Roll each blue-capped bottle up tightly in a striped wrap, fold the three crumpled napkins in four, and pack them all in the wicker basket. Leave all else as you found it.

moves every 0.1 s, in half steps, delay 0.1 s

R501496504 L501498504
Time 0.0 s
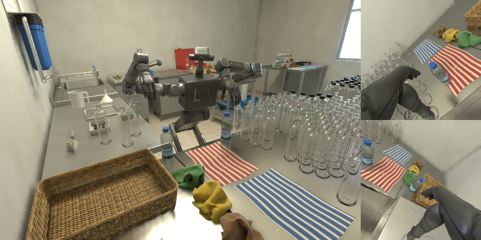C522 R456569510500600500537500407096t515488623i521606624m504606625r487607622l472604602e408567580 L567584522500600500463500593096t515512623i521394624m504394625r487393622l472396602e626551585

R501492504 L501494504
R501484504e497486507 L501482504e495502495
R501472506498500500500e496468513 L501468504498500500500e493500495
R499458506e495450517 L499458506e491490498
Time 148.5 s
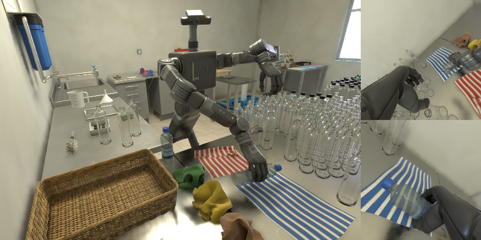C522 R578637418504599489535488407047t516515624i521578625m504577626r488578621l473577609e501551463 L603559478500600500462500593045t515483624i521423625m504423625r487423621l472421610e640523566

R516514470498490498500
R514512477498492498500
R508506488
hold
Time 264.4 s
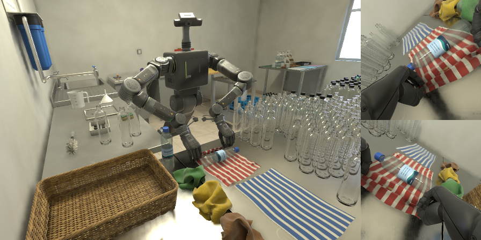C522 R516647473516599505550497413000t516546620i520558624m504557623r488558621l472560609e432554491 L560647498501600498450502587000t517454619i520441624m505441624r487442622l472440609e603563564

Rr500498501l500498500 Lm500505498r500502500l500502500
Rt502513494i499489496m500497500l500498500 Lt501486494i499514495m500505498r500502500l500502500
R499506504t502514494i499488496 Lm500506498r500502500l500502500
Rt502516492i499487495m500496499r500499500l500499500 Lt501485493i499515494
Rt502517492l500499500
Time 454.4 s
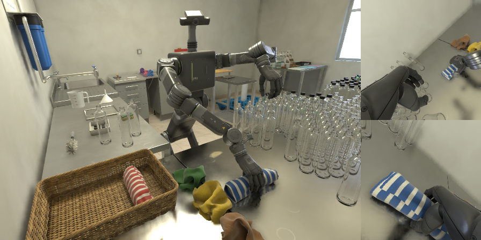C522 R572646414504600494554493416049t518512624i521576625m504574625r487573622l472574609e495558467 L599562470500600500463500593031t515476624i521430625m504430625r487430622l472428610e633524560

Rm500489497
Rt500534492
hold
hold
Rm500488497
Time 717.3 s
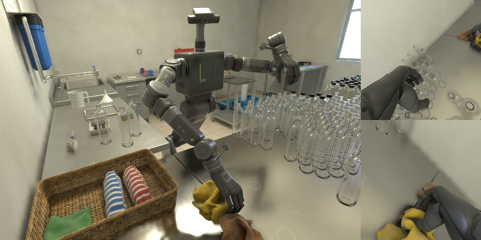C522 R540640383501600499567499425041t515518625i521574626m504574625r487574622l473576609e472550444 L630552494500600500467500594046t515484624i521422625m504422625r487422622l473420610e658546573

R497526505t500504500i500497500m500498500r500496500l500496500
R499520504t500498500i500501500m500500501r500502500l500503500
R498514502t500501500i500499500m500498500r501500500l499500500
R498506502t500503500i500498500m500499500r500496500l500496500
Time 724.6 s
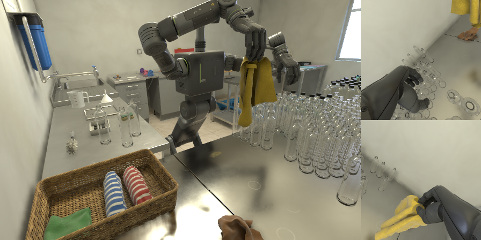C522 R564514424507599488552486416000t518547621i522560626m504552623r488550622l473553609e472496452 L631552494500600500467500594046t515484624i521422625m504422625r487422622l473420610e658546573

hold
hold
hold
hold
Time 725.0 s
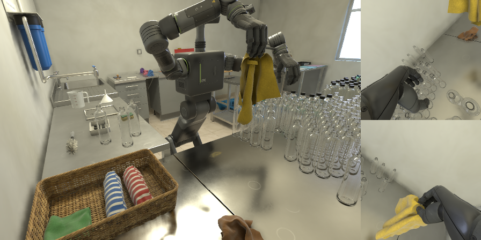C522 R565512425507599488552486416000t518547621i522560626m504552623r488550622l473553609e474494453 L631552494500600500467500594046t515484624i521422625m504422625r487422622l473420610e658546573

hold
B498500496
B492501482
B484503464
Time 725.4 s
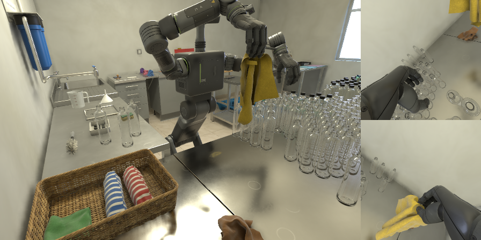C522 R564512425507599488551487415000t518547621i522560626m504552623r488550622l473553609e473494453 L630552493500600500467500595046t515484624i521422625m504422625r487422622l473420610e658546573

R493494507500500498500 B478504452
B477504451
B481504459
R502500498 B490502477
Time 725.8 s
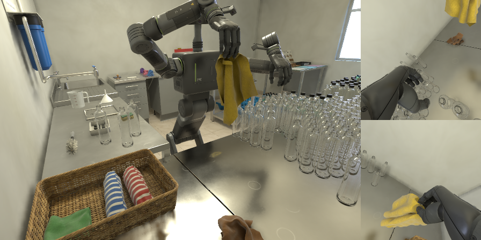C522 R541511431506599487539486409000t518547621i522560626m504552623r488550622l473553609e457494468 L616551490500600500480500598046t515484624i521422625m504422625r487422622l473420610e656545565

hold
hold
hold
hold
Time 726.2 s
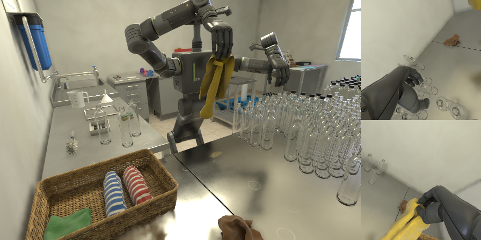C522 R539512430505599488537486408000t518547621i522560626m504552623r488550622l473553609e453495473 L615552488500600500483500598046t515484624i521422625m504422625r487422622l473420610e655546562

hold
hold
hold
hold
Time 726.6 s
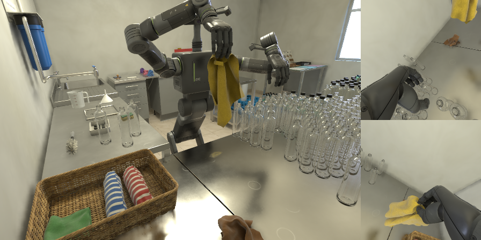C522 R538512431505599487537486408000t518547621i522560626m504552623r488550622l473553609e453495473 L614552489500600500483500599046t515484624i521422625m504422625r487422622l473420610e655546562

hold
hold
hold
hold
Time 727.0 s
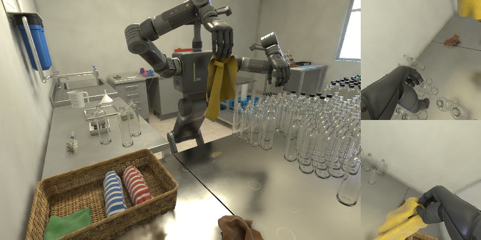C522 R539512431505599487537486408000t518547621i522560626m504552623r488550622l473553609e453495473 L615552488500600500483500598046t515484624i521422625m504422625r487422622l473420610e655546562

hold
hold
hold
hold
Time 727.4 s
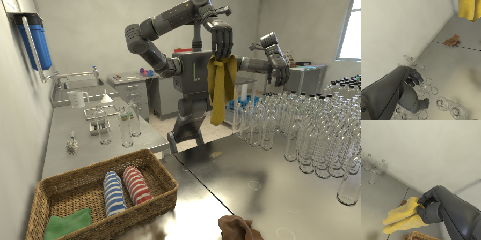C522 R538512431505599487537486408000t518547621i522560626m504552623r488550622l473553609e453495473 L615552488500600500483500598046t515484624i521422625m504422625r487422622l473420610e655546562

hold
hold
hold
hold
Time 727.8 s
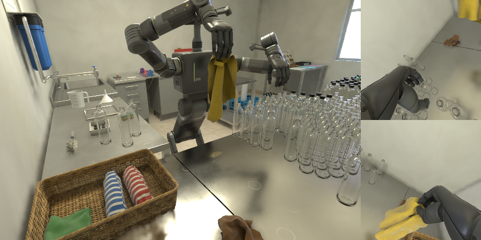C522 R538512431505599487537486408000t518547621i522560626m504552623r488550622l473553609e453495473 L615552488500600500483500599046t515484624i521422625m504422625r487422622l473420610e655546562

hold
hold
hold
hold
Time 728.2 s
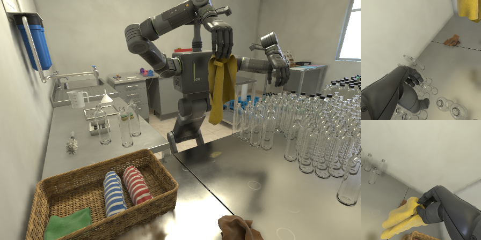C522 R538512431505599487537486408000t518547621i522560626m504552623r488550622l473553609e453495473 L615552488500600500483500599046t515484624i521422625m504422625r487422622l473420610e655546562

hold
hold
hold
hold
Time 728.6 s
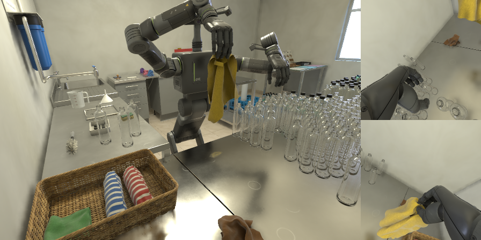C522 R538512431505599487537486408000t518547621i522560626m504552623r488550622l473553609e453495473 L615552488500600500483500598046t515484624i521422625m504422625r487422622l473420610e655546562

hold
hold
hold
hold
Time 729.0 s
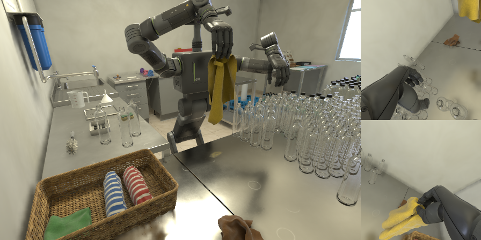C522 R538512431505599487537486408000t518547621i522560626m504552623r488550622l473553609e453495473 L615552488500600500483500598046t515484624i521422625m504422625r487422622l473420610e655546562

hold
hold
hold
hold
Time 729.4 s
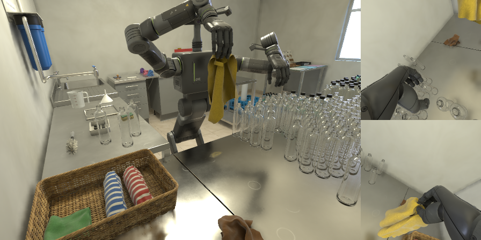C522 R538512431505599487537486408000t518547621i522560626m504552623r488550622l473553609e453495473 L615552488500600500483500598046t515484624i521422625m504422625r487422622l473420610e655546562

R498498502500494500500
R499498504500488500500
R497496505500482500500
R495496507500476500500
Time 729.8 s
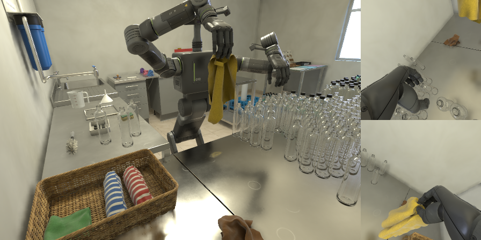C522 R539512431506599488542486410000t518547621i522560626m504552623r488550622l473553609e452495473 L615552488500600500483500598046t515484624i521422625m504422625r487422622l473420610e655546562

R495496507500470500500
R497496507500468502500
R497496507500466502500
R498498509500466502500
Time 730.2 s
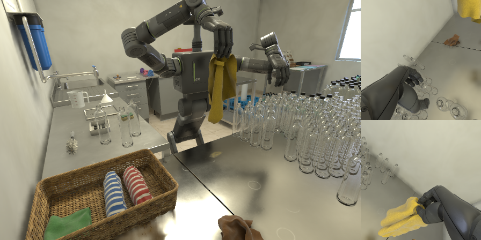C522 R538511432507599489559487421000t518548621i522560626m504552623r488550622l473553609e450498473 L614552488500600500483500598046t515484624i521422625m504422625r487422622l473420610e655546562

R497498507502466500500
R497496507502466500500
R497496507500466500500
R498496509500466502500e498506498
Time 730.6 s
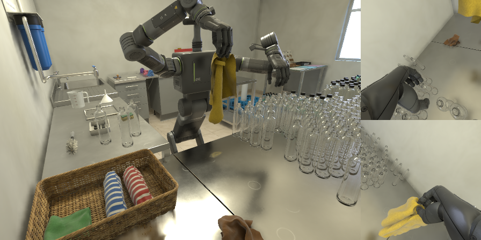C522 R538511433509599492577488437000t518548621i522560626m504552623r488550622l473553609e448502472 L614552488500600500483500598046t515484624i521422625m504422625r487422622l473420610e655546562

R498496509500466502500
R498496509500466500500
R500498508500464500500
R497498507502466502500
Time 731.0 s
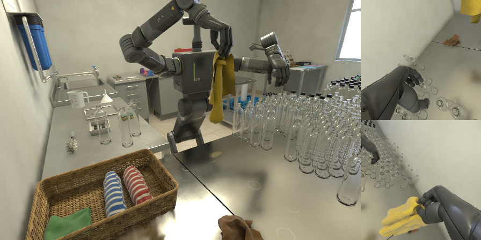C522 R538511435510599494589489457000t518548621i522560626m504552623r488550622l473553609e448504471 L615552488500600500483500598046t515484624i521422625m504422625r487422622l473420610e655546562

R497496507502466502500
R500496508500466502500
R500496508500464502500
R498498509500466502500
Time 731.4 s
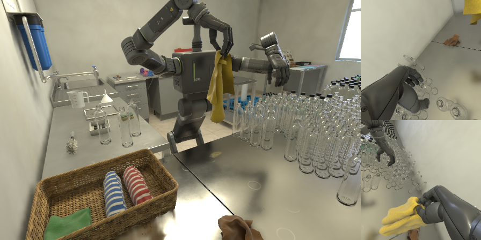C522 R538511436510600497597490480000t518548621i522560626m504552623r488550622l473553609e450506469 L614552488500600500483500598046t515484624i521422625m504422625r487422622l473420610e655546562

R498498509502468502500
R499496506500472502500
R499496504500478500500
R499496506500484500500
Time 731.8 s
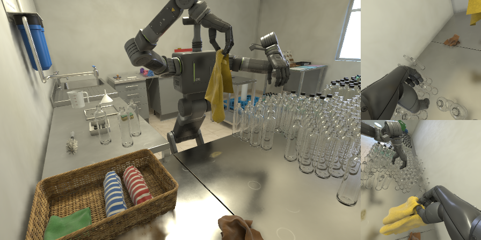C522 R537511436509600500600491501000t518548621i522560626m504552623r488550622l473553609e454507467 L614552488500600500483500598046t515484624i521422625m504422625r487422622l473420610e655546562

hold
hold
hold
hold
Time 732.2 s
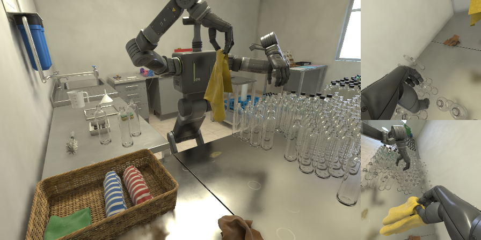C522 R537510437509600501599491506000t518548621i522560626m504552623r488550622l473553609e456508467 L614552488500600500483500599046t515484624i521422625m504422625r487422622l473420610e655546562

hold
R496500503
hold
hold
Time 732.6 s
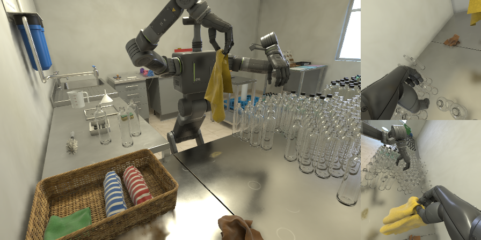C522 R537511437509600501599491506000t518548621i522560626m504552623r488550622l473553609e456508467 L615552488500600500483500598046t515484624i521422625m504422625r487422622l473420610e655546562

hold
hold
L498498500
L493500493497498505500
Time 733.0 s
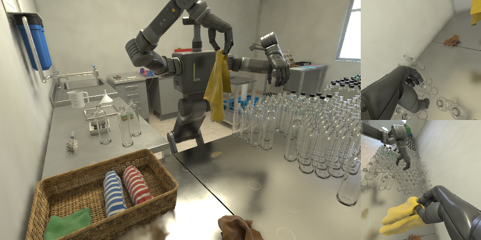C522 R537511437509600501599491506000t518548621i522560626m504552623r488550622l473553609e455508467 L614552488500600500483500598046t515484624i521422625m504422625r487422622l473420610e655546562

L484502483492496510500e500498500
L475504468487494517500e503494504
Re498494502 L467504458482492522500e503492504
L460506451480490531500e503496505
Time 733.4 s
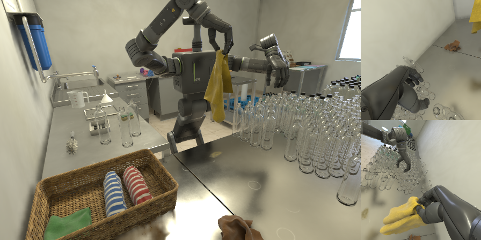C522 R537511437509600501599491506000t518548621i522560626m504552623r488550622l473553609e455508467 L611553483492599494480504598046t515484624i521422625m504422625r487422622l473420610e655545562

L452506446475490538500e501496504
L448504445474490544500e504494507
L444504446475490548500e503494505
L443502450478492551500e503494505
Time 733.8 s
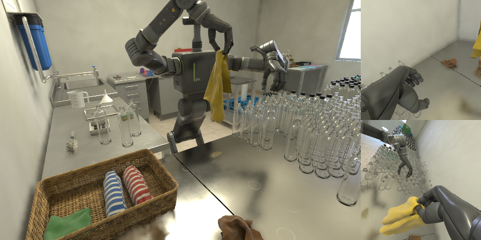C522 R537511437509600501599491506000t518548621i522560626m504552623r488550622l473553609e455507467 L600554471468592478471513595046t515484624i521422625m504422625r487422622l473420610e655544562

L442502457479494555500e503494505
L444500466481496559500e504494507
L451500477485500558500e504496509
L456496486488502553500e501494504
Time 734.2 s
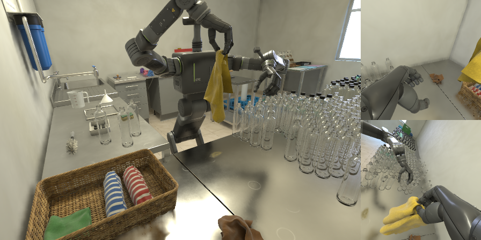C522 R537511437509600501599491506000t518548621i522560626m504552623r488550622l473553609e455507467 L588554462438570465462512592046t515484624i521422625m504422625r487422622l473420610e656542563

L464498493492504551500e501496504
L469498498495504544500e500496502
L478498502497504537500e500494502
L483496506500504529500e500496502
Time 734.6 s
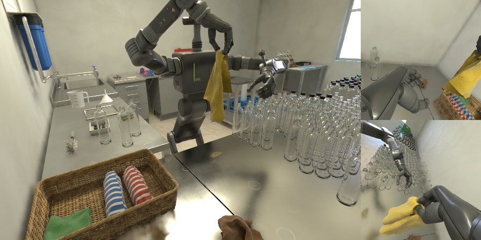C522 R537511437509600501599491506000t518548621i522560626m504552623r488550622l473553609e455507467 L580553460418544464462504592046t515484624i521422625m504422625r487422622l473420610e656541564

L489498504500504518500e500498500
L495498503500502510500
hold
hold
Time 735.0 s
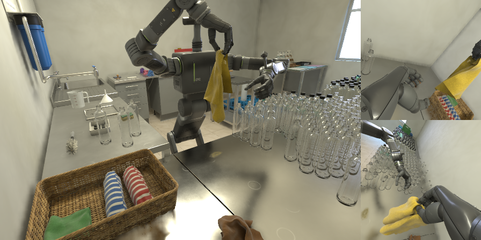C522 R537511437509600501599491506000t518548621i522560626m504552623r488550622l473553609e455507467 L578552461412534466464500593046t515484624i521422625m504422625r487422622l473420610e656541564

hold
hold
L499498504
L501498504
L501498504
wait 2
R498500502500496498500
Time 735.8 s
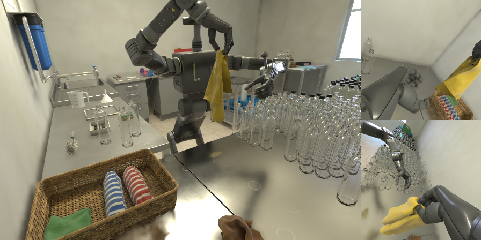C522 R537511437509600501599491506000t518548621i522560626m504552623r488550622l473553609e455507467 L578552461412534466464499593046t515484624i521422625m504422625r487422622l473420610e656541565

R498500502499490496500
R498502500499484494500
R498506502499480494500
R498508502500478492500
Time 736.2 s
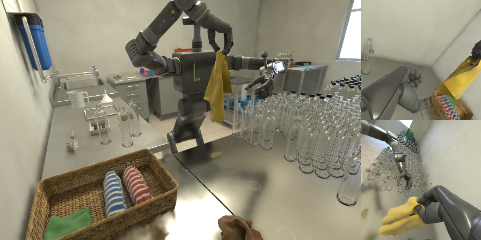C522 R537511437512599501598488514000t518548621i522560626m504552623r488550622l473553609e455508466 L578552461412534466464499593046t515484624i521422625m504422625r487422622l473420610e656541565

R496508503500476492500
R496508501500474490500
R496508501498472490500
R498508502500472492500
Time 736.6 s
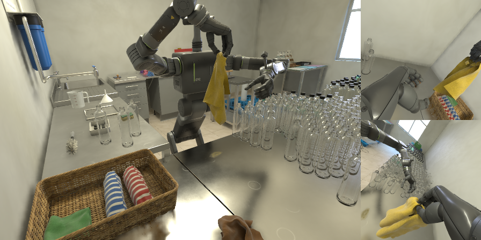C522 R537513437517598503594482530000t518548621i522560626m504551623r488550622l473553609e456512465 L578552461412534466464499593046t515484624i521422625m504422625r487422622l473420610e656541565

R498506502500472492500
R498508502500474490500
R498508500498474490500e513508495
R498508500498476492500
